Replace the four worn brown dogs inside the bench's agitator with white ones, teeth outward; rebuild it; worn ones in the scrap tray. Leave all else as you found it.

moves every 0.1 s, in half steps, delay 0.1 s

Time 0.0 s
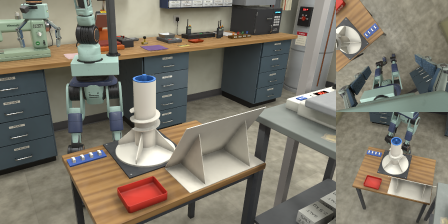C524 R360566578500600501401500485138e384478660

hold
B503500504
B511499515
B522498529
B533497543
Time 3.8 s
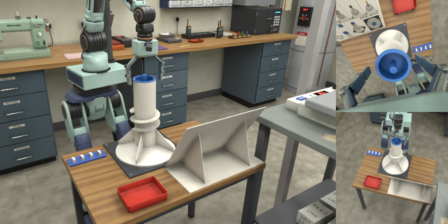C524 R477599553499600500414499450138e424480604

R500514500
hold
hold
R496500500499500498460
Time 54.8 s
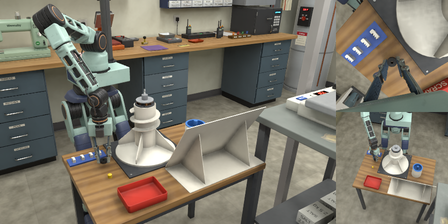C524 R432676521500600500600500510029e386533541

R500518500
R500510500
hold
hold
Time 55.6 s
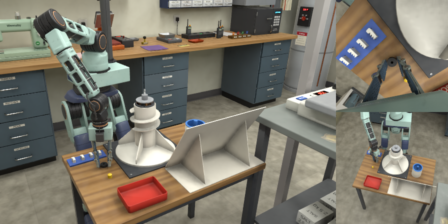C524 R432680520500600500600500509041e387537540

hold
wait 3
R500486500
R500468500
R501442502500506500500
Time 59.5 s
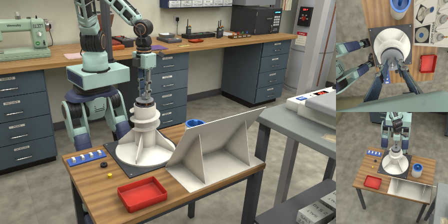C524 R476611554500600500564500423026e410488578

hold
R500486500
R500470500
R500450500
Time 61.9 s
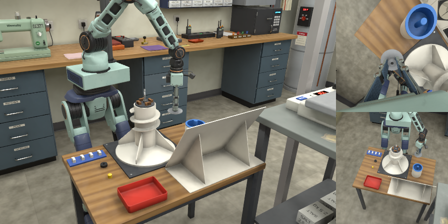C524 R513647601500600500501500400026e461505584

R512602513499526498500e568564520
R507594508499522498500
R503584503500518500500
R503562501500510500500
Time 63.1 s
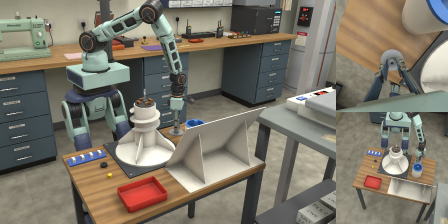C524 R515678603500600500479500402026e482527590

hold
hold
hold
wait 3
R500486500
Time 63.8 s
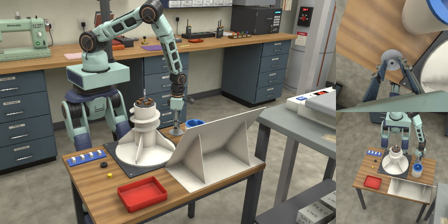C524 R515678603500600500479500402040e482527591

R500468500
R499444498500504500500
R497426497500510500500
R493408494500518500500
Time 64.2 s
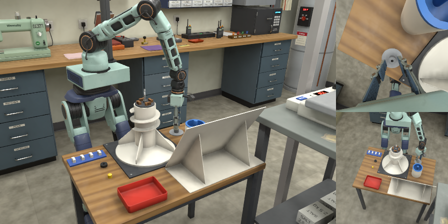C524 R515671603500600500478500402040e479522590

R489400489501524502500
R482398483501526502500e428432486
R475400476500528500500
R468406468500528500500
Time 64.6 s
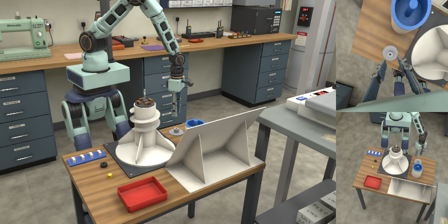C524 R513650601500600499463500407040e466506589

R463408463503528501500
R457416457503526501500
R452420450501528502500
R445426445501528502500
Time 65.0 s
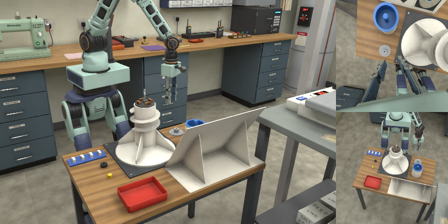C524 R505630593501600500445500417040e447493590

R440436442501528502500
R435442436501528502500
R434450434501526502500
R431456431501526502500
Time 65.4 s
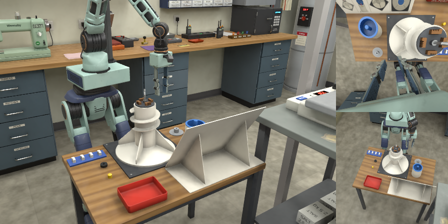C524 R492615580501600500428501430040e430484595

R431466431501526502500
R435478436498524501500
R443488443498520501500
R461500462499512503500
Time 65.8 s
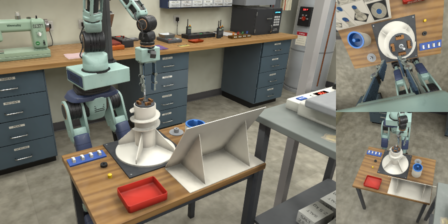C524 R478607566501600500416501445040e421480601

R480512478
R492520490
R497522499
R501514502
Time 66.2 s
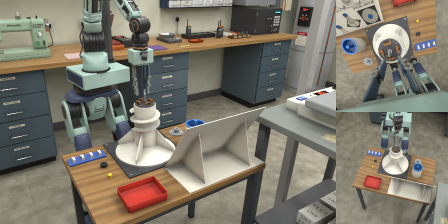C524 R472609560500600500414500450040e420481599

hold
hold
R500508500
R502518499
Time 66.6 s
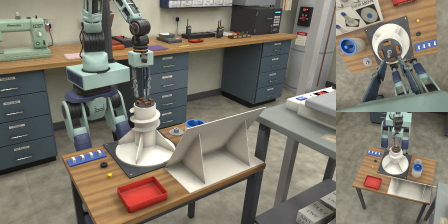C524 R472611560500600500414500450040e420481598

R502522499
R500518500
R498510501
hold
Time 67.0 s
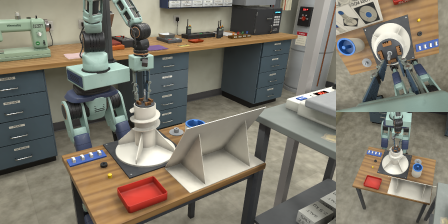C524 R472615560500600500414500450040e422482595

hold
R500500500500500500474
hold
hold
hold
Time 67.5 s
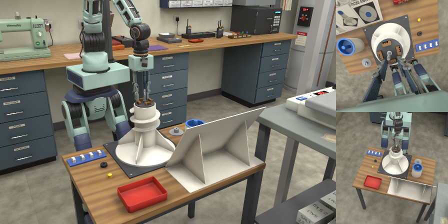C524 R472615560500600500414500450030e422482595

hold
hold
hold
hold
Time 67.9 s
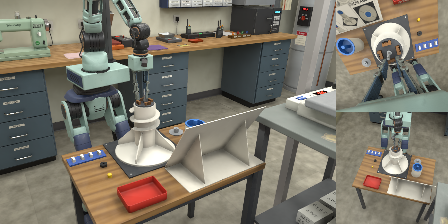C524 R472615560500600500414500450027e422482595

R500484500
R502466499
R500444500500494500500
R500428496500488500500
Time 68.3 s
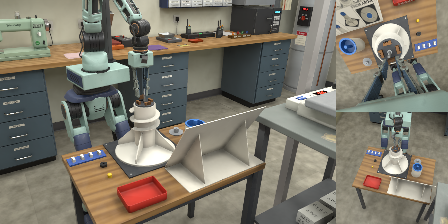C524 R473610560500600500414500449027e421481597

R502414480500478500500
R505412464500468500500
R509438436500464500500
R511474416500464500500e503514438
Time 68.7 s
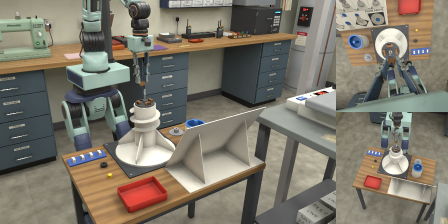C524 R473592554501600499425500433027e416479606

R512510402501464502500
R511536400498464501500
R514554406497464499500
R513562410496462500500
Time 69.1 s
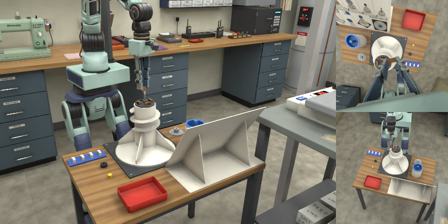C524 R476595534500600500446500416027e418484589

R510568414496462500500
R512572417496462500500
R511576420497462499500
R512578424497462499500
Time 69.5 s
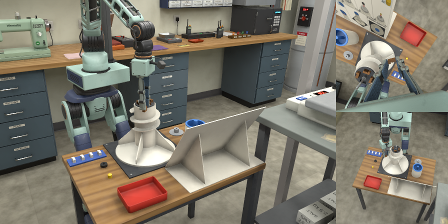C524 R479610515501600499472500404027e422495570

R510580425496462500500
R511582426496462500500
R511584431497462499500
R511586431498462501500
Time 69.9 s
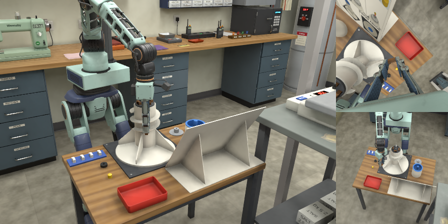C524 R481627499501600499501499400027e425511554

R510588433496462502500
R511590437496462500500
R510592440496462500500
R510592444496464500500
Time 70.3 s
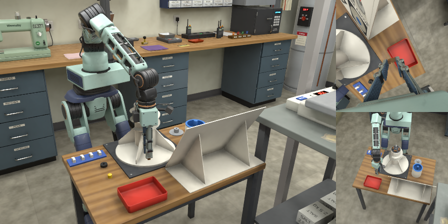C524 R483646485501600499529498404027e429531542

R509590458496468500500e514594475
R508582471496476500500
R505560485
R502540495498496501500
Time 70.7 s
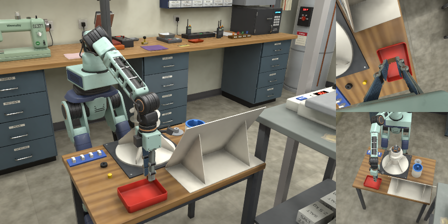C524 R485664476502600498547497412027e432551537

R502520499
hold
hold
hold
R506508500497502499500
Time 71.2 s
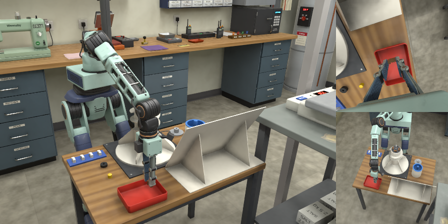C524 R485668476501600497548497412027e433556537

R512520497497502497500
R510532498
R504538498
R500534500
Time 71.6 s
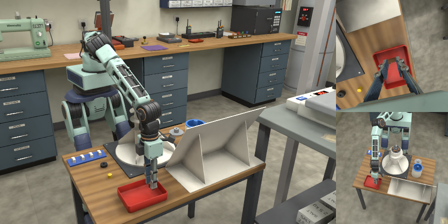C524 R486672475503600496547495412027e434559537

R500522500
R500510500
hold
hold
